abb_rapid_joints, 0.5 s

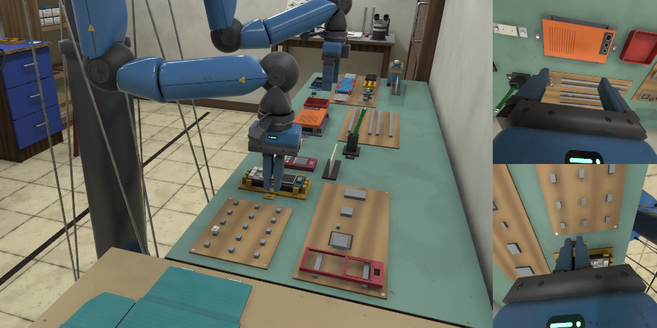R joints -12 -5 102 0 -97 -84, 398 -148 50, 0 -1 -100, -99 -11 0, 9. L joints 27 4 109 0 -112 -27, 408 383 137, 0 0 -100, 0 100 0, 94. Torso joints 775. Base. Camera 608 -871 440, -31 85 -42, 93 35 2
T_ROB_R: MoveAbsJ [-12.3,-5.0,102.3,-0.4,-97.2,-83.8], vmax, fine, tool0;
T_ROB_R: g_MoveTo 9.0;
T_ROB_L: MoveAbsJ [27.0,3.6,108.5,0.0,-112.1,-27.1], vmax, fine, tool0;
T_ROB_L: g_MoveTo 94.0;
Set_torso [774.6];
Set_base [0.0,0.0,0.0];

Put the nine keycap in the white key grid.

T_ROB_R: MoveAbsJ [-26.0,-9.7,106.3,0.1,-96.6,-66.9], vmax, fine, tool0;
T_ROB_R: g_MoveTo 8.0;
T_ROB_L: MoveAbsJ [27.0,3.6,108.5,-0.1,-112.1,-27.1], vmax, fine, tool0;
Set_base [-0.1,0.0,0.0];
